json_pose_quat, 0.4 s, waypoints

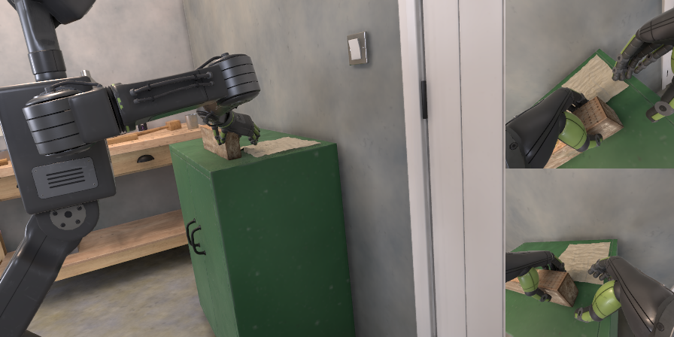R 481 251 981, 0 75 -66, 100 -1 0, 74, tips 15 3 125, 21 91 125, 4 91 125, -12 92 122, -28 93 108. L 485 353 963, 1 -1 -100, -100 1 -1, 46, tips 15 -14 125, 21 -75 125, 4 -75 126, -12 -75 122, -27 -75 109. Camera 111 -957 1172, 31 92 -23, 93 -35 -14
{"right": {"position": [0.481, 0.251, 0.981], "rotation": [0.290, -0.647, -0.643, -0.290], "gripper": 0.074, "thumb": [0.015, 0.003, 0.125], "index": [0.021, 0.091, 0.125], "middle": [0.004, 0.091, 0.125], "ring": [-0.012, 0.092, 0.122], "little": [-0.028, 0.093, 0.108]}, "left": {"position": [0.485, 0.353, 0.963], "rotation": [0.001, -0.705, 0.709, -0.007], "gripper": 0.046, "thumb": [0.015, -0.014, 0.125], "index": [0.021, -0.075, 0.125], "middle": [0.004, -0.075, 0.126], "ring": [-0.012, -0.075, 0.122], "little": [-0.027, -0.075, 0.109]}}

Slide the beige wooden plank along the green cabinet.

{"right": {"thumb": [0.015, 0.002, 0.125], "ring": [-0.013, 0.092, 0.122]}, "left": {"gripper": 0.072, "thumb": [0.015, -0.003, 0.125], "index": [0.021, -0.090, 0.125], "middle": [0.004, -0.089, 0.126], "ring": [-0.012, -0.089, 0.122], "little": [-0.027, -0.090, 0.109]}}
